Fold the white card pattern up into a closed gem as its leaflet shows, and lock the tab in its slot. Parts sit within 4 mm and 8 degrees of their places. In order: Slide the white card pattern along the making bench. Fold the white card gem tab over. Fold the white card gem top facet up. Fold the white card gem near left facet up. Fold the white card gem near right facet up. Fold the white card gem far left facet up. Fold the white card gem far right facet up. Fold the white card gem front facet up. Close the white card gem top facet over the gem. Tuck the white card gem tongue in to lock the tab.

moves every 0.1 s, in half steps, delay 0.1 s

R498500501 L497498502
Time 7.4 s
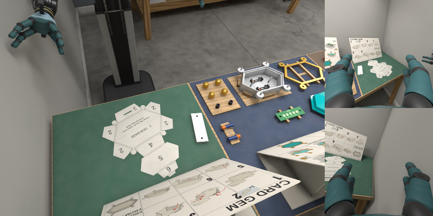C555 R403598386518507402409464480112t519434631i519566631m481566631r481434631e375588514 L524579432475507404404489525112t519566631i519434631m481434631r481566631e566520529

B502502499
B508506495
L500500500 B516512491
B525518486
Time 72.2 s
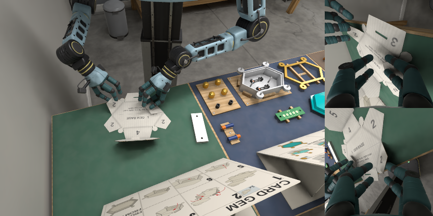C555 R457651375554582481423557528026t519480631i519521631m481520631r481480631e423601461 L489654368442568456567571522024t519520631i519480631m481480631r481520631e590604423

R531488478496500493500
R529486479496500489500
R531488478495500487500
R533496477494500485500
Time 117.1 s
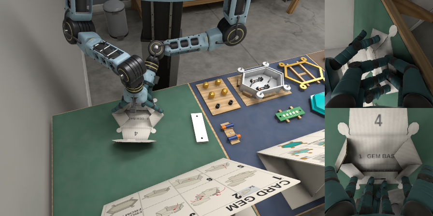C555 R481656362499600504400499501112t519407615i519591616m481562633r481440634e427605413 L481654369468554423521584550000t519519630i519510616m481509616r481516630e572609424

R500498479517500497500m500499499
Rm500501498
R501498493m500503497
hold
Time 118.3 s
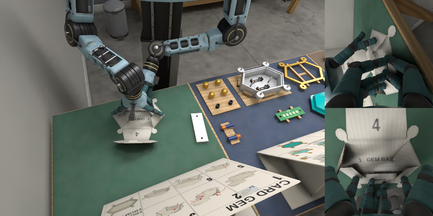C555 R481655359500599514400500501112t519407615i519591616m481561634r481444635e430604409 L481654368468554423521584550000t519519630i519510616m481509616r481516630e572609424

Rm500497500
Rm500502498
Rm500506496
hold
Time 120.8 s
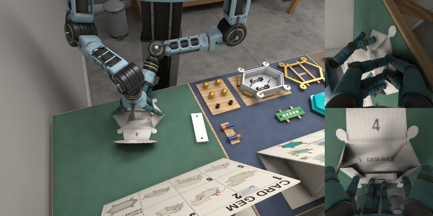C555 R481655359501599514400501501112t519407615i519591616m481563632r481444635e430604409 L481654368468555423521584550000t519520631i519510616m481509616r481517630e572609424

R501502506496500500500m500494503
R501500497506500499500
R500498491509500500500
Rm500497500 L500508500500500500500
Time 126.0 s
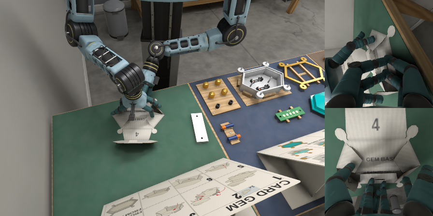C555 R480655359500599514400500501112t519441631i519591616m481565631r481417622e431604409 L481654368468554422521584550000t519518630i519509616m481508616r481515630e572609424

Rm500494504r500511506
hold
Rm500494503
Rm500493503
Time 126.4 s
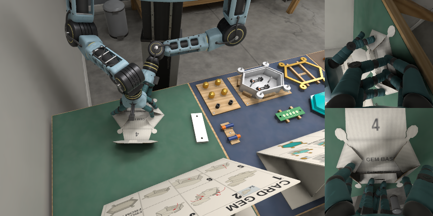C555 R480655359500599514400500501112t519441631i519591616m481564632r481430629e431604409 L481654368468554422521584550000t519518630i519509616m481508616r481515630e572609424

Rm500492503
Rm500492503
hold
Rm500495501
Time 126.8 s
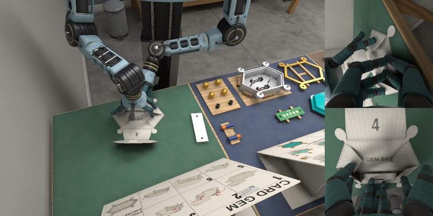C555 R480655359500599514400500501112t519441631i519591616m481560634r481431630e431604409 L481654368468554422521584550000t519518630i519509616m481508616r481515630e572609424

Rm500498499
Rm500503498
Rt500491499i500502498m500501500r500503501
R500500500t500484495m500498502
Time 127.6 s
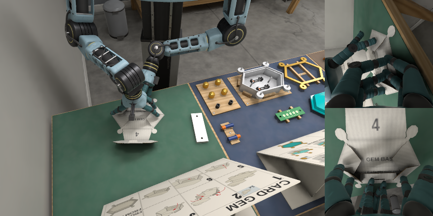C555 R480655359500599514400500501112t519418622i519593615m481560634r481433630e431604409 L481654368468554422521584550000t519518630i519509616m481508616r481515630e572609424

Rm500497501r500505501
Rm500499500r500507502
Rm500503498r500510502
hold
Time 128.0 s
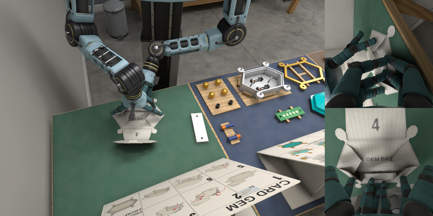C555 R480655359500599514400500501112t519408615i519593615m481560635r481436630e431604409 L481654368468554422521584550000t519518630i519509616m481508616r481515630e572609424

hold
Rm500499500r500497500
Rm500497501r500498501
Rm500496502r500499501
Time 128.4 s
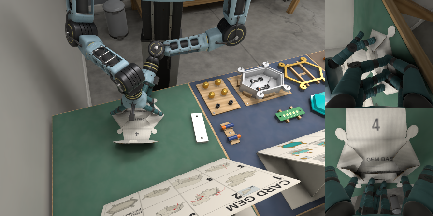C555 R481655359500599514400500501112t519408615i519593615m481562633r481441631e431604409 L481654368468554422521584550000t519518630i519509616m481508616r481515630e572609424

R501502502497498499500m500495502r500499501
R501504506491496500500r500498500
R501506511484494500500
R502506512482496501500
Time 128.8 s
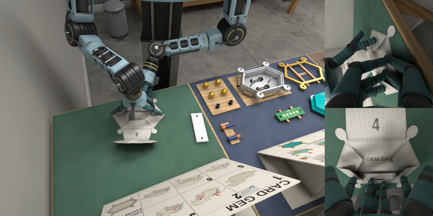C555 R480655359500599513400500500112t519408615i519593615m481560634r481437632e430604409 L481654368468554422521584550000t519518630i519509616m481508616r481515630e572609424

R501508513484498500500m500501500r500502500
R500508512487498498500r500500499
R500508509487498498500m500499500r500499498 L501504502500498500500
R499508507m500498500r500500499 L501498502
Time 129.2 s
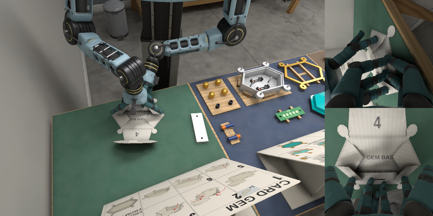C555 R481656361499600503400499498112t519408615i519593615m481563633r481436631e428605413 L481654368468554422521584550000t519518630i519509616m481508616r481515630e572609424

R500506504r500503500 L501492502500496500500
Rm500494501r500507501 L501484502501494502500
L500480509
L499480526
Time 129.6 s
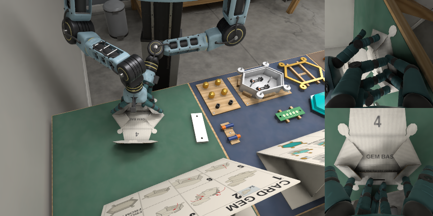C555 R480656361499600500400499497112t519408615i519593615m481564632r481436629e426605415 L481653368469554422520584550000t519520631i519510616m481509616r481518631e572609425

L497482540
L499488535
hold
hold
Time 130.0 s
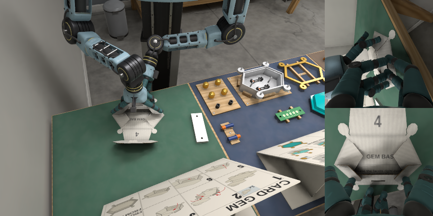C555 R481656361499600500400499497112t519408615i519593615m481564632r481437629e426605415 L481650372470554422519584551000t519521631i519510616m481510615r481520631e572609428

hold
R501500502500500500500
hold
hold
Rm500494503r500505504
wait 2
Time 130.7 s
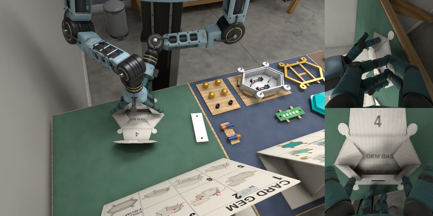C555 R480656361499600500400499497112t519408615i519593615m481564632r481437630e426605415 L480650374470554421519584551000t519521631i519510616m481510615r481520631e572609428

R501504502m500494503r500507504 L501498502
R501506502499502498500m500493503r500508503 L501496502
Rm500491504r500509503 L501492518
R501508502 L500490537
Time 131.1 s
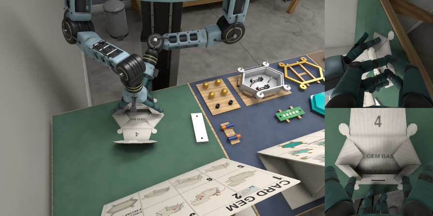C555 R481656361500600500400500497112t519408615i519593615m481564633r481437632e426605415 L480650374470554421519584551000t519521631i519510616m481510615r481520631e572609428

L500490537
R501508502m500502499r500498498
Rm500506497r500495496
Rm500506497r500495496
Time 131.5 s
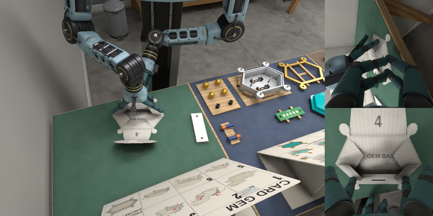C555 R481656362500600500400500498112t519408615i519593615m481565633r481438632e426605415 L480648379470554421519584551000t519521631i519510616m481510615r481520631e572609431

Rm500506496
Rr500503500
Rr500508503
hold
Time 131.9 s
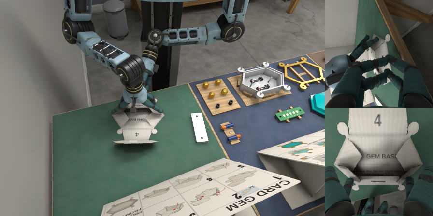C555 R481657362500600500400500498112t519408615i519593615m481572629r481433628e426605415 L480648378470554421519584551000t519521631i519510616m481510615r481520631e572609431

L502500503
hold
hold
hold
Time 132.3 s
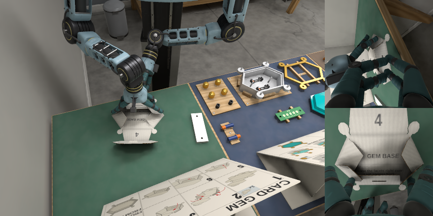C555 R481657362501600500400501498112t519408615i519593615m481574628r481436629e426605415 L481648379470554421519584551000t519521631i519510616m481510615r481520631e572609431

hold
Rm500492504r500504503
Rm500494502r500506504
Rm500495502
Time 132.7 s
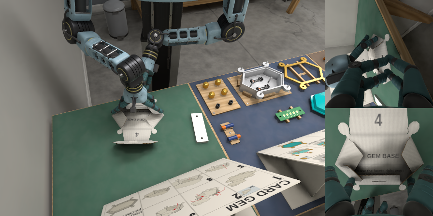C555 R481657362501600500400501498112t519408615i519593615m481574628r481435630e426605415 L481648379470554421519584551000t519521631i519510616m481510615r481520631e572609431

Rr500509504
Rr500512504
Rr500512503
Rr500508502
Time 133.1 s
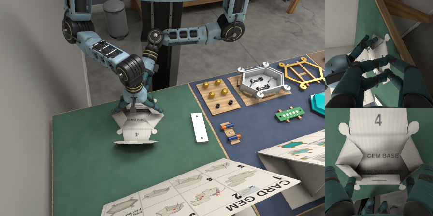C555 R481656362501600500400501498112t519408615i519593615m481572628r481436632e426605415 L481648379470554421519584551000t519521631i519510616m481510615r481520631e572609431

hold
hold
Rm500494502r500501499
Rr500500499
Rr500500499
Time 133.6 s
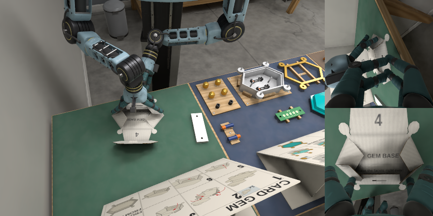C555 R481656362501600500400501498112t519408615i519593615m481572628r481436631e426605415 L481648379470554421519584551000t519521631i519510616m481510615r481520631e572609431

Rr500504500
Rr500507502
Rr500511503
hold
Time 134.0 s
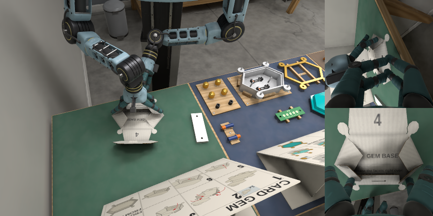C555 R481657362500600500400500498112t519408615i519593615m481571628r481435629e426605415 L481648379470554421519584551000t519521631i519510616m481510615r481520631e572609431

hold
hold
L520494516505512497500
L543490528510526494500
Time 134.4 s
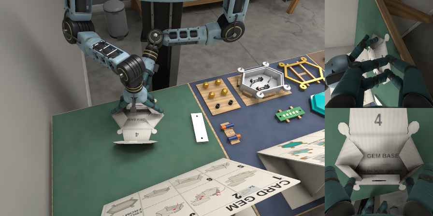C555 R481657362500600500400500498112t519408615i519593615m481571628r481437630e426605415 L481648379470554421519584551000t519521631i519510616m481510615r481520631e572609431

L560486533514536492500
L565486526513540490500
L565486514511542491500e604454456
R499502503498500501500 L565488502510542490500
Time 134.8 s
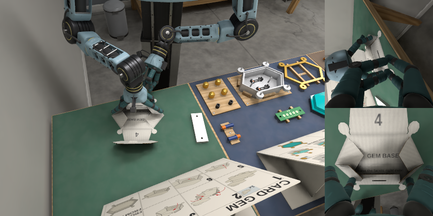C555 R481657362500600500400500498112t519408615i519593615m481571628r481437630e426605415 L488647384460561431531580552000t519521631i519510616m481510615r481520631e586605429

R499500503485500502500 L565490493510542490500
R498498505470500500500 L566490486510542490500
R499498507459498500500 L564488483510542490500
R499498510459498500500r500501502 L564488480509542491500
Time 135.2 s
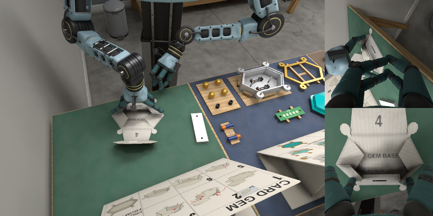C555 R481656362500600493400500498112t519408615i519593615m481571628r481438630e425605417 L499645384448567447548574547000t519521631i519510616m481510615r481520631e602596421

R499498507468498500500r500503503 L565488473509544491500
Rr500505503 L568488462509544491500
Rr500506503 L572484441507542492500
R501504502498500501500m500495502r500507503 L574480420506540494500
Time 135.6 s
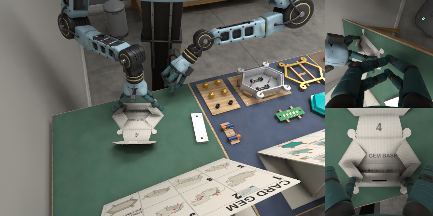C555 R481655362501597475400501497112t519408615i519593615m481570629r481437631e420605423 L510644380441572464562569537000t519521631i519510616m481510615r481520631e614581412

Rr500508502 L572476403503536496500
R498504501 L564472398500532500500
L545476420
hold
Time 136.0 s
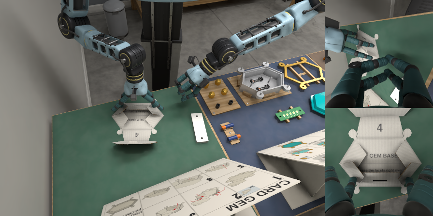C555 R481655362502597474400501497112t519408615i519593615m481570629r481439632e420605424 L522641367437575480571566524000t519521631i519510616m481510615r481520631e620565403

hold
hold
hold
hold
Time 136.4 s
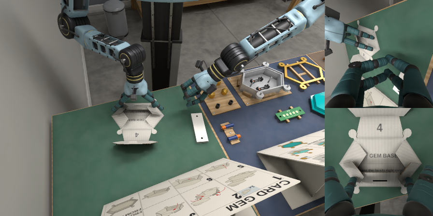C555 R481655362502597474400501497112t519408615i519593615m481570629r481438632e420605424 L525639361436574482572567520000t519521631i519510616m481510615r481520631e621561401

hold
hold
L496500500
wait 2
L498498501
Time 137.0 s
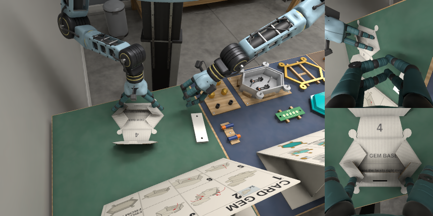C555 R481655362502597474400501497112t519408615i519593615m481570629r481438632e420605424 L525639361436574482572567520000t519521631i519510616m481510615r481520631e620561401

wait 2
R497502504485500502500 L495498475500504500500t500510500i500460515m500460516r500510500e493492479
R497502506471500502500 L491498450499508503500t500521500i500452515m500452516r500522500
R496502509460500502500 L487496427499510503500t500531500i500448511m500448511r500532500
R494502510454500500500e471490542 L484496422499512503500t500535500i500451503m500450503r500537500
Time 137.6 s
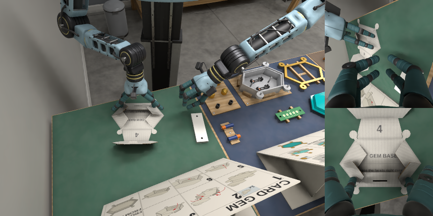C555 R481655362502595468400501497112t519408615i519593615m481570629r481438632e419605426 L524639358435574483572567519030t519530631i519484629m481484629r481528631e619561398

R495502512453500501500 L486496421499512503500i500466500m500466500
R496502514453500501500e483494555 L484496422499510503500
R499502514453500501500e496498566 L479498422499510503500m500492498
R499502514457500501500e505498570 L474500425497508504500
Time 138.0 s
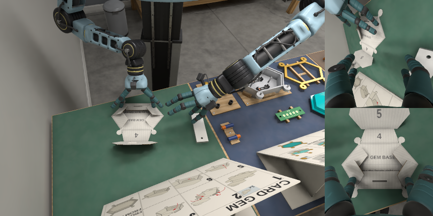C555 R481654363502584445400501497112t519408615i519593615m481569629r481438631e414604433 L522638345433573487572568514111t519565631i519438632m481438632r481564632e614562390

R500504512469500501500e506498552 L470502425498508505500
R498504508e505498529 L464504428498508508500
L457508435498506508500
L449510442497504511500
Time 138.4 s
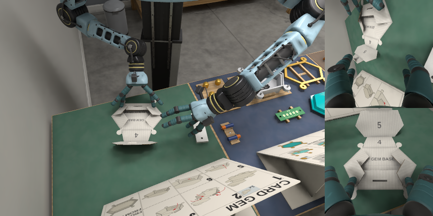C555 R481654365502571430400501498112t519408615i519593615m481569629r481438632e415603442 L518639332430571491570571510112t519565631i519435631m481435631r481565631e606566384

L443512447497504511500
L440514451498502513500
L439516452498502513500
L439516456497502511500
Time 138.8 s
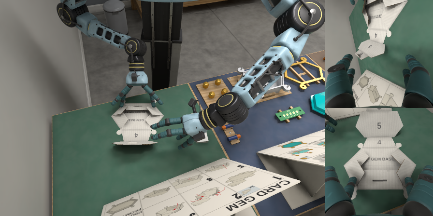C555 R481654365502571429400501498112t519408615i519593615m481569629r481438632e415603443 L509640322425566493566575507112t519565631i519435631m481435631r481565631e596573379

L436516472496504509500
L434514489497508506500
L433512503497510506500
L436510508496510505500e444512490
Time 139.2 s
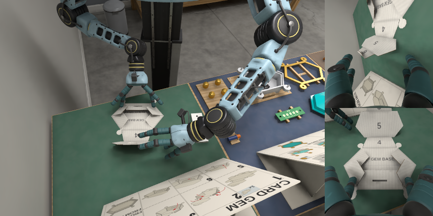C555 R481654365502571429400501498112t519408615i519593615m481569629r481438632e415603443 L498643316421561495561579504112t519565631i519435631m481435631r481565631e583578376

L455508509
L476504506
hold
L498498501
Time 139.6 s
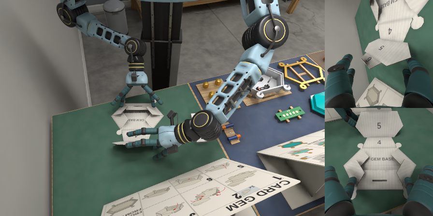C555 R481654365502571429400501498112t519408615i519593615m481569629r481438632e415603443 L490645317419559497559581500112t519565631i519435631m481435631r481565631e576580374

hold
hold
L491500509498506501500
L485500518498510501500
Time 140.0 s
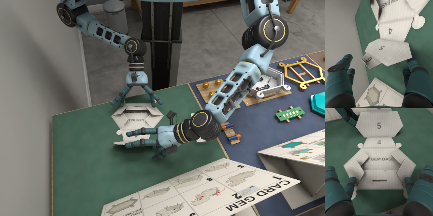C555 R481654365502571429400501498112t519408615i519593615m481569629r481438632e415603443 L490645317419559497559581500112t519565631i519435631m481435631r481565631e576580374

L478502526499514503500
L476502527501514502500
L481502524500512500500
L487500521
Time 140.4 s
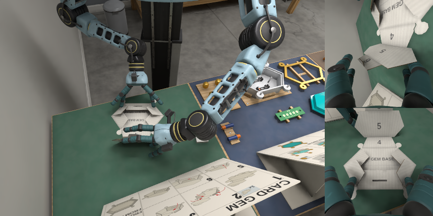C555 R481654365502571429400501498112t519408615i519593615m481569629r481438632e415603443 L486645320419558503558581496112t518565631i519435631m481435631r481565631e574581374

L490500519500504500500
L494500517
L495496512504502500500
L498492508507502501500t500501500
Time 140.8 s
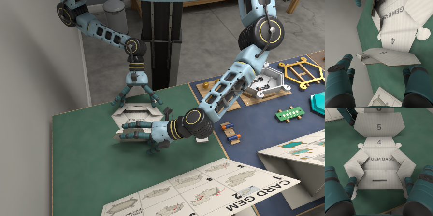C555 R481654365502571429400501498112t519408615i519593615m481569629r481438632e415603443 L485645323419559505558581494112t518565631i519435631m481435631r481565631e574581374

L498486505507502501500t501501499
L498482505
L499480507504500500500
L500478509
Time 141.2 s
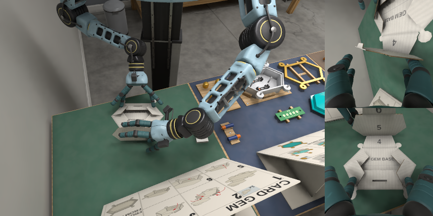C555 R481654365502571430400501498112t519408615i519593615m481569629r481438632e415603443 L484643324419558508558581496112t518566631i519435631m481435631r481565631e574580374

L501480511
L500482512504500500500
L499486510t501500501
L500488509
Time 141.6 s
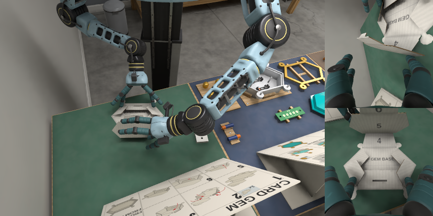C555 R481654365502571430400501498112t519408615i519593615m481569629r481438632e415603443 L485640325419558509558581497112t518566631i519435631m481435631r481565631e576579374

L500488512
L501488513
L499490514503498501500
L499490514e511490496
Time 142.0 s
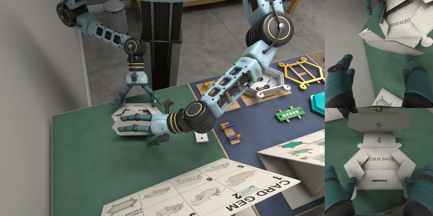C555 R481654365502571430400501497112t519408615i519593615m481569629r481438632e415603443 L485638326419559509559581498112t518565632i519435631m481435631r481565631e578578373

Le507492496
Lt502501499
hold
hold
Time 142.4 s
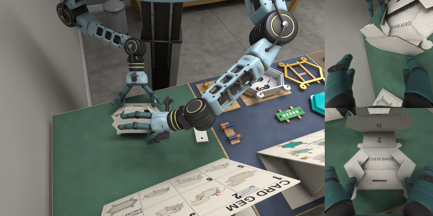C555 R481654365502571430400501497112t519408615i519593615m481569629r481438632e415603443 L485637328419558509559581498112t518565632i519435631m481435631r481565631e580576373

hold
L498492513505496504500
L498486524507492508500t501502499
L497484536506488510500
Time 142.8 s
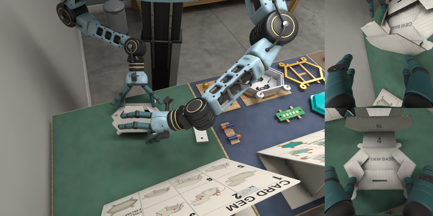C555 R481654365502571430400501497112t519408615i519593615m481569629r481438632e415603443 L485636328419558509558581500112t519565631i519435631m481435631r481565631e580576373

L495490544504486511500
L492496548501486511500
L488500548501488506500
L490500547
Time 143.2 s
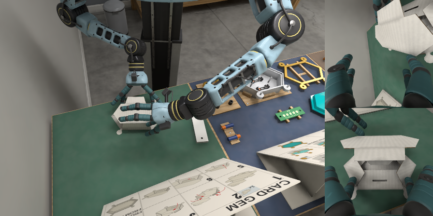C555 R481654365502571429400501497112t519408615i519593615m481569629r481438632e415603443 L484634335415553504553584505112t520567630i519435631m481435631r481565631e586577376

L491500546501496502500t500500501
L492500543
L492500543t499499501
L492500539
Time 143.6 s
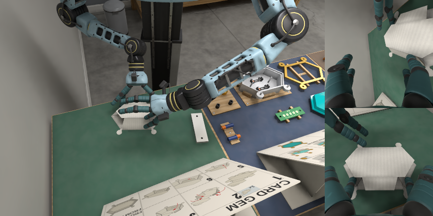C555 R481654365502571430400501497112t519408615i519593615m481569629r481438632e415603443 L482634342415553501553585507112t519567631i519435631m481435631r481565631e590577378

L493498536498500501500t499499500e508490498
L494498533
L495498532497500499500
L497498523
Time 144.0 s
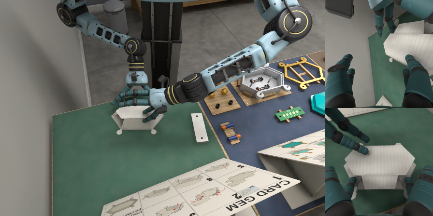C555 R481654365502571429400501498112t519408615i519593615m481569629r481438632e415603443 L481634348415552501552585506112t518565631i519435631m481435631r481565631e591576378

hold
hold
hold
R499500503 L497500504
